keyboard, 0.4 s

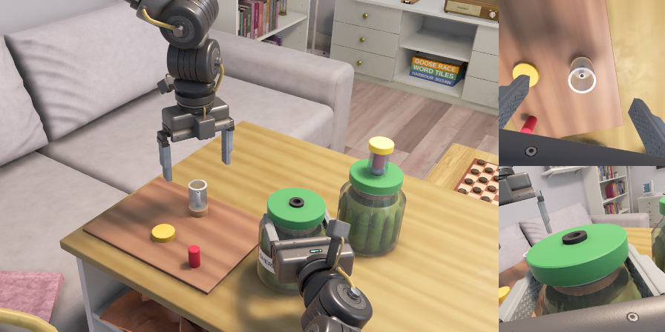R 88 559 734, -18 -1 98, 98 0 18, 83. L -84 559 896, 0 100 0, 87 0 50, 109. Camera 1429, 1 53 85, 100 -2 0

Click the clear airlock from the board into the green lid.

R> x10 L> a2 f6 w1 q1
